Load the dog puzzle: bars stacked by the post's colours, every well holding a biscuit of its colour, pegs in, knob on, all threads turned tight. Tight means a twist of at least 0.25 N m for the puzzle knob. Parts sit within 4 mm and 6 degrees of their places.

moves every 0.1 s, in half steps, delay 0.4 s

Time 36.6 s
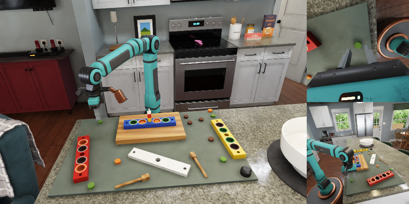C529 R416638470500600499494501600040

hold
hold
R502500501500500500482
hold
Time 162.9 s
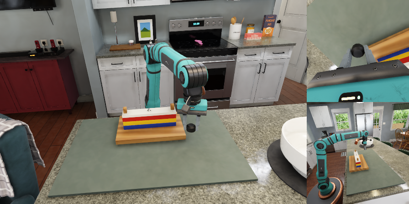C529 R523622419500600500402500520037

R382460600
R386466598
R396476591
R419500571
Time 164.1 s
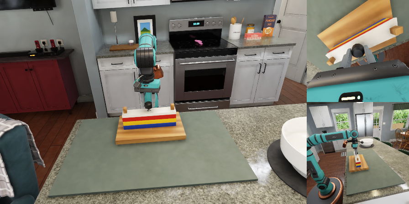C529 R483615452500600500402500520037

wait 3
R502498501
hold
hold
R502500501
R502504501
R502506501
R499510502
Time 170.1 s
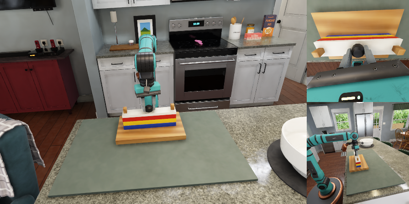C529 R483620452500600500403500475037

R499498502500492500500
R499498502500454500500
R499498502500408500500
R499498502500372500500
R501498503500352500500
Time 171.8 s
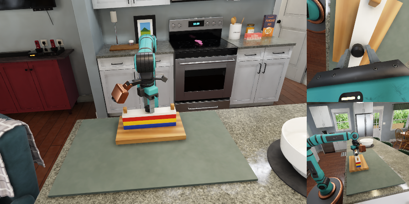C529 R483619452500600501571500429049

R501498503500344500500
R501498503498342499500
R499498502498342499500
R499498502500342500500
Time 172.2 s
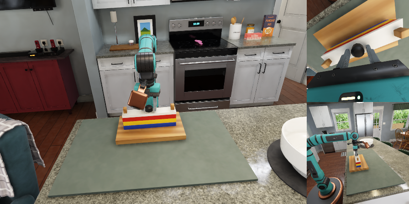C529 R483620452500600501600500505049

R499498502500342500500
R499498502501342498500
R501498503501342498500
R501498503500342500500
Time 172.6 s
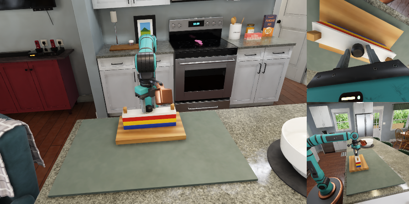C529 R483620452500600500564500577049

R501498503500342500500
R499498502500342500500
R499498502502342501500
R499498502502350501500
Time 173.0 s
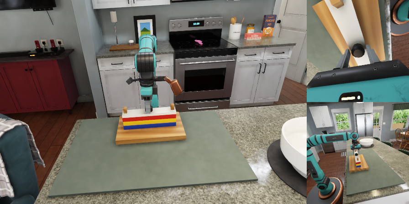C529 R483620452500600500486500599049

R501496503502388501500
R501496503
R501498503500472500500
hold
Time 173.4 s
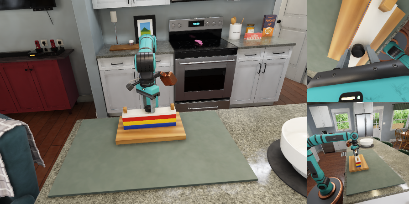C529 R483620452500600500417500556049

R499498502
hold
hold
R501498503500500500485
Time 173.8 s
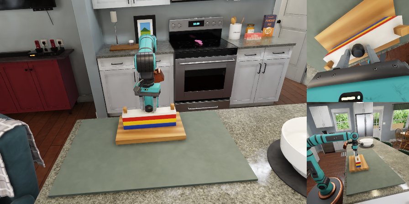C529 R483620452500600500402500521049

R501498503
hold
hold
R501498503500508500500
R501498503500546500495
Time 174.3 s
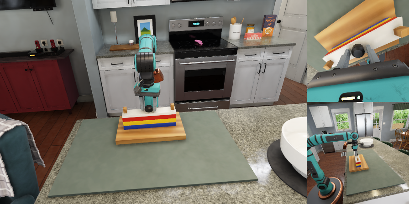C529 R483620452500600500402500521037

R501498503500592500500
R501498503500628500500
R501498503500646500500
R501498503500654500500
R501498503500656500500
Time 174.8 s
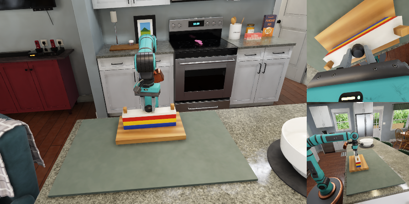C529 R483620452500600500405500531037

R501498503500658500500
R502498501500658500500
R502498501500658500500
R502498501500658500500
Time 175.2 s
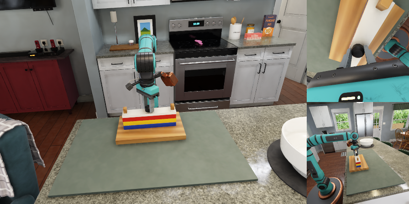C529 R483620452500600500452500588037

R502498501500658500500
R502498501500658500500
R502498501500658500500
R502498501500658500500
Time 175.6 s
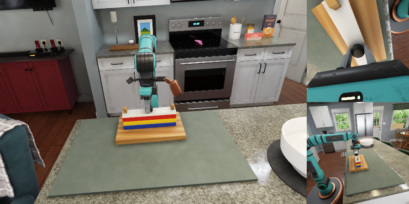C529 R483620452500600500532500595037

R502498501500658500500
R500498500500658500500
R500498500500658500500
R500498500500658500500
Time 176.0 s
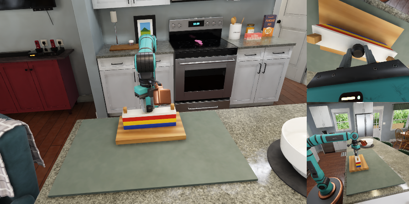C529 R483620453500600500592500540037

R500498500500658500500
R500498500500658500500
R500498500500658500500
R500498500500658500500
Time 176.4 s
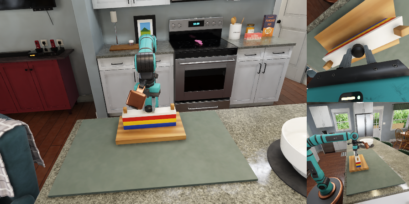C529 R483620453500600500591500459037

R500498500500658500500
R499498502500658500500
R499498502500658500500
R499498502500658500500
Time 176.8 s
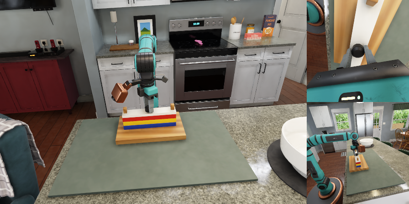C529 R483620452500600500531500405037

R499498502500658500500
R499498502500650500500
R499498502500612500500
R499498502500568500500
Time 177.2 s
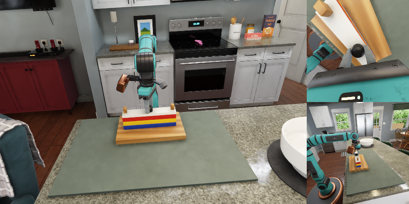C529 R483620452500600500450500413036

hold
hold
hold
hold
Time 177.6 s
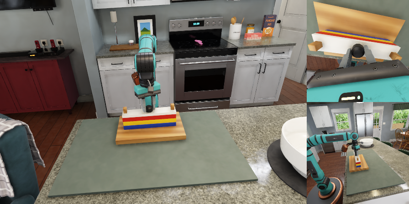C529 R483620452500600500405500468036

hold
R501498503500500500512
hold
hold
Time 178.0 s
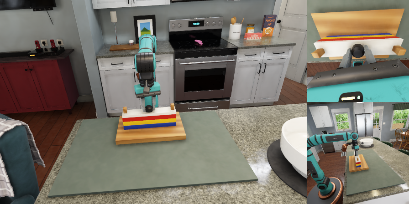C529 R483620452500600500403500476036

hold
R499498502500492500500
R499498502500454500500
R499498502500408500500
R501498503500370500500
R501498503500352500500
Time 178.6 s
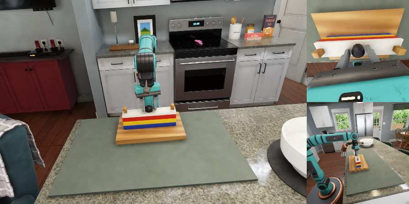C529 R483620452500600500403500476048

R501498503500346500500
R501498503499344502500
R499498502497342501500
R501496503498342499500
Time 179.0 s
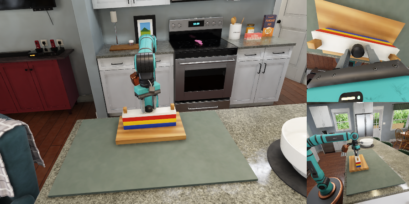C529 R483620452500600500423500436049

R501496503500342500500
R501498503500342500500
R499498502499342502500
R499498502498342499500
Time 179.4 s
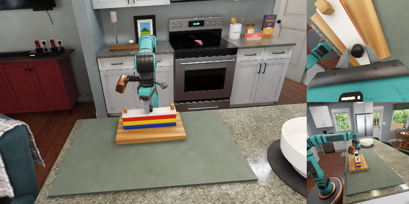C529 R483620452500600500495500400049

R499498502498342499500
R501498503498342499500
R501498503498342499500
R499498504500342500500
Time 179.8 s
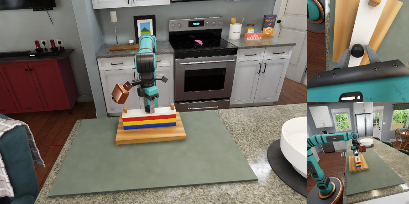C529 R483620452500600501570501429049

R498498503500342500500
R499498502500342500500
R499498502500342500500
R499496502501342498500
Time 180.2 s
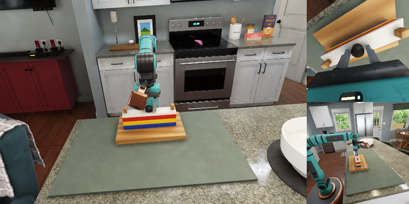C529 R483620452500600500600500504049

R499498502501342498500
R499498502501342498500
R501498503500342500500
R501498503500342500500
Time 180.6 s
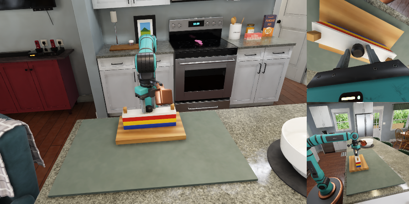C529 R483620452499600500564500577049

R501496503500342500500
R499498502500342500500
R499498502500344500500
R499498502500350500500
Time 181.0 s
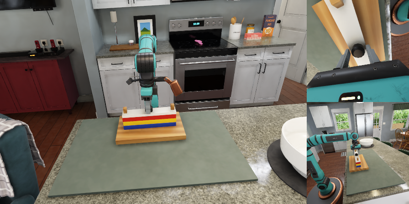C529 R483620452500600500486500599049

R501498503502388501500
hold
hold
hold
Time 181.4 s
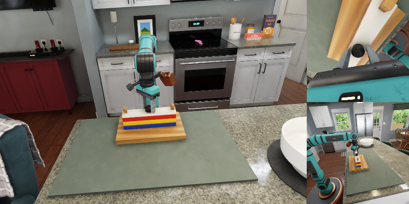C529 R483620452500600499417500556049

R499498502500498500500
hold
hold
R501496503500500500485
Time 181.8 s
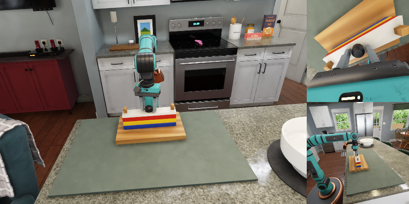C529 R483620452500600500402500521048

hold
hold
hold
R501498503500508500500
R501498503500546500495
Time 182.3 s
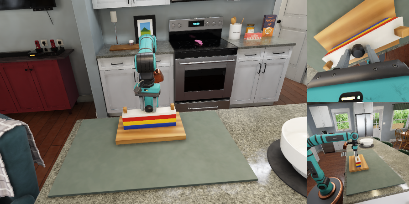C529 R483620452500600500402500521037

R501498503500590500500
R501498503500628500500
R501498503500642500500
R501498503500622500500
R501498503500594500500
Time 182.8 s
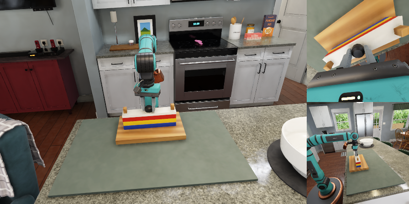C529 R483620452500600500405500531037

R501498503500570500500
R502498501500558500500
R502498501500554500500
R502498501500556500500
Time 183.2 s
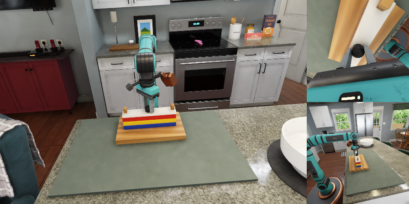C529 R483620452500600500446500584037

R502498501500580500500
R502498501500608500500
R502498501500634500500
R502498501500644500500
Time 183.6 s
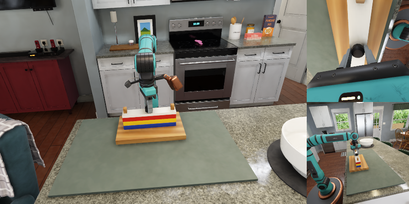C529 R483620452500600500475500597037

R502498501500626500500
R502498501500598500500
R502498501500574500500
R502498501500560500500
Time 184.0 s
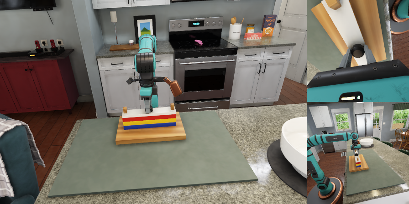C529 R483620452500600500530500595037

R502498501500554500500
R502498501500554500500
R500498500500576500500
R500498500500606500500
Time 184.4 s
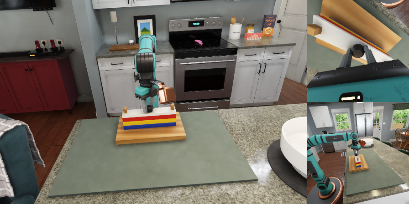C529 R483620452500600500575500567037

R500498500500632500500
R500498500500646500500
R500498500500628500500
R500498500500600500500
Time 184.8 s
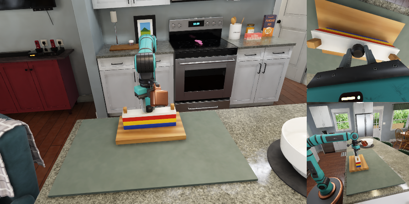C529 R483620453500600500592500539037

R500498500500574500500
R500498500500560500500
R500498500500554500500
R500498500500554500500
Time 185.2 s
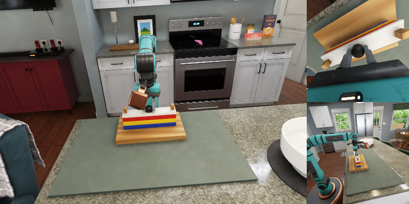C529 R483620453500600500595500470037

R500498500500574500500
R500498500500602500500
R500498500500618500500
R500498500500616500500
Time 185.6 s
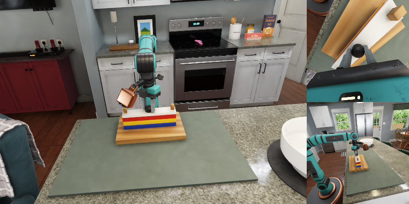C529 R483620453500600500580500440037

R499498502500594500500
R499498502500570500500
R499498502500550500500
R499498502500540500500
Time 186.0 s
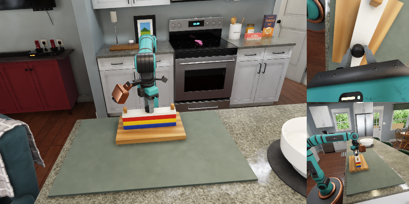C529 R483620452500600500541500409037

R499498502500534500500
R499498502500534500500
R499498502500546500500
R499498502500564500500
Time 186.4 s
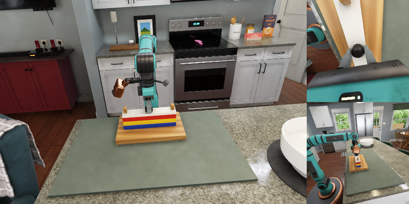C529 R483620452500600500503500400037

R499498502500568500500
R499498502500558500500
R499498502500546500500
R499498502500536500500
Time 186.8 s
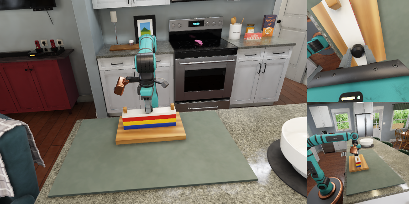C529 R483620452500600500483500401037

R499498502500534500500
R499498502500532500500
R499498502500546500500
R499498502500564500500
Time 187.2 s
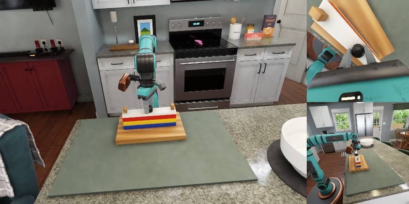C529 R483620452500600500454500411037

R499498502500582500500
R499498502500590500500
R499498502500576500500
hold
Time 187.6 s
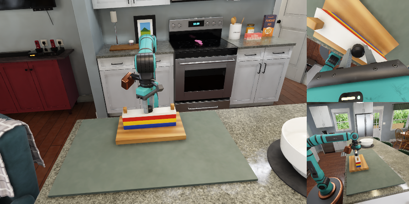C529 R483620452500600500437500422037

hold
hold
hold
hold
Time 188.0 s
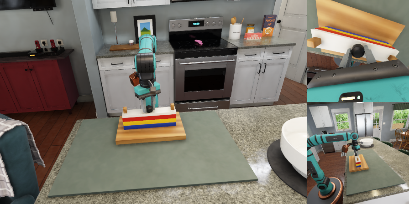C529 R483620452500600500410500456037

R501498503500500500511
hold
hold
hold
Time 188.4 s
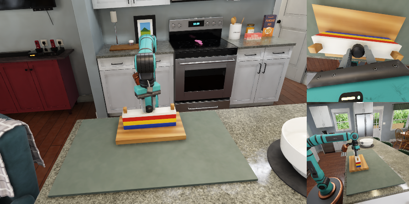C529 R483620452500600500408500461037

hold
R499498502500468500500
R499498502500422500500
R499498502500380500500
R501498503500356500500
R501498503500348500500
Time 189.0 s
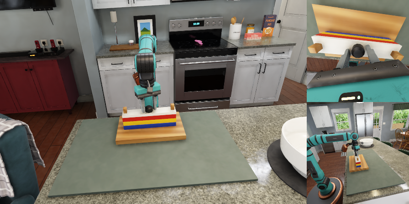C529 R483620452500600500408500461048

R501498503498344499500
R499496502498342499500
R499496502498342499500
R499496502497342501500
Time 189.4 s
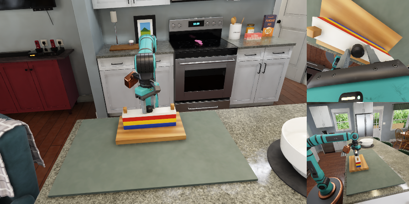C529 R483620452500600500445501417048

R501498503499342502500
R501498503499342502500
R501498503500344500500
R501498503498376499500
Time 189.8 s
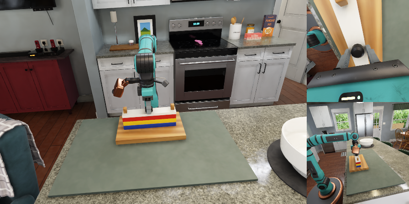C529 R483620452501600501524500403048

R499498502498420499500
hold
hold
hold
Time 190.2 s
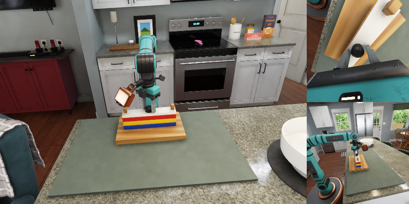C529 R483620452500600501588501452048

hold
R501498503500500500485
hold
hold
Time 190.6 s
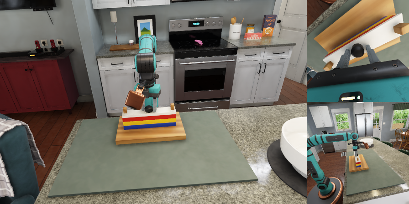C529 R483620452500600500597500475048

R501498503
hold
R501498503500522500495
R501498503500552500500
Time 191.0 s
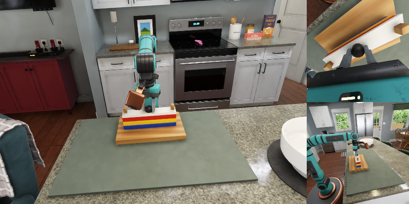C529 R483620452500600500597500476037

R501498503500580500500
R501498503500596500500
R501498503500602500500
R501498503500604500500
R501498503500590500500
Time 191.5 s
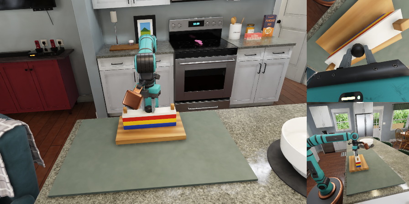C529 R483620452500600500590500457037

R501498503500570500500
R501498503500552500500
R502498501500542500500
R502498501500538500500
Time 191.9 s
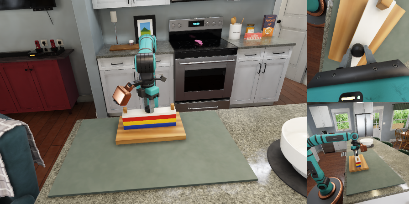C529 R483620452500600500556500417037

R502498501500536500500
R502498501500550500500
R502498501500568500500
R502498501500588500500
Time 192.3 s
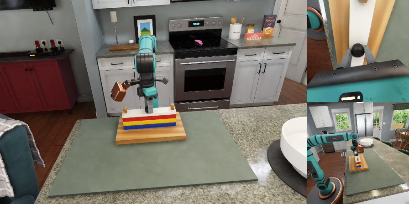C529 R483620452500600500533500405037

R502498501500598500500
R502498501500602500500
R502498501500604500500
R502498501500604500500
